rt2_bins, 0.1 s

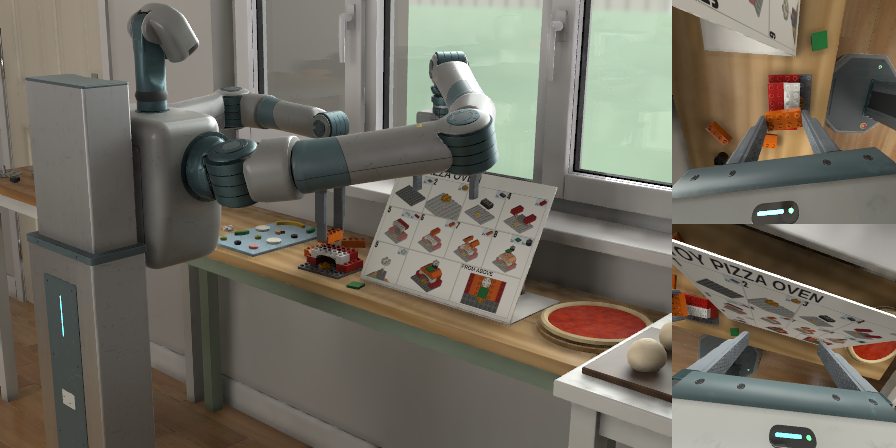R 543 -375 242, 0 0 -100, 13 -99 0, 128. L 515 -55 88, -1 0 -100, -98 -18 1, 63. Base. Camera -1018 -1534 692, 70 67 -26, 69 -72 0

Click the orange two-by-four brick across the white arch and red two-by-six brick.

0 128 128 128 128 128 128 0 128 127 128 128 128 126 154 128 128 128
